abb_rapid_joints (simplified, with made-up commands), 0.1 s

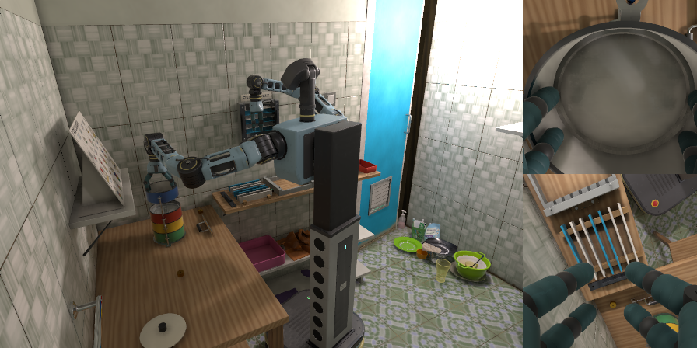R joints 118 19 -85 91 -63 103 113, 404 -20 450, 0 0 -100, -80 60 1, 22, tips 19 -19 131, 19 19 131, -19 19 131, -19 -19 131. L joints 56 65 -39 78 68 -104 65, 495 497 255, 1 6 -100, -48 -88 -6, 96, tips 18 66 131, 19 -46 133, -19 -46 133, -19 65 130. Torso joints 754. Base. Camera -806 987 817, 71 -60 -37, -66 -75 -5
T_ROB_R: MoveAbsJ [117.7,19.4,-84.6,90.9,-62.8,103.1,112.6], v10, fine, tool0;
T_ROB_R: g_MoveTo 22.3;
T_ROB_R: Set_thumb [18.5,-19.1,130.7];
T_ROB_R: Set_index [18.6,19.4,131.3];
T_ROB_R: Set_middle [-18.6,19.1,130.8];
T_ROB_R: Set_ring [-18.6,-19.1,131.0];
T_ROB_L: MoveAbsJ [55.8,65.1,-39.4,78.1,68.2,-104.4,65.0], v10, fine, tool0;
T_ROB_L: g_MoveTo 95.7;
T_ROB_L: Set_thumb [17.6,66.1,131.1];
T_ROB_L: Set_index [18.6,-45.9,132.9];
T_ROB_L: Set_middle [-18.6,-46.5,133.1];
T_ROB_L: Set_ring [-18.6,64.8,130.5];
Set_torso [754.0];
Set_base [0.0,0.0,0.0];

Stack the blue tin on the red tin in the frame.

T_ROB_R: Set_thumb [18.5,-19.9,130.8];
T_ROB_R: Set_middle [-18.6,18.5,130.8];
T_ROB_R: Set_ring [-18.6,-19.5,131.0];
T_ROB_L: MoveAbsJ [55.7,65.0,-39.4,77.9,68.1,-104.2,64.9], v20, fine, tool0;
T_ROB_L: g_MoveTo 111.7;
T_ROB_L: Set_thumb [18.1,85.8,120.1];
T_ROB_L: Set_index [18.6,-67.4,128.0];
T_ROB_L: Set_middle [-18.6,-67.1,128.0];
T_ROB_L: Set_ring [-18.6,81.1,122.2];
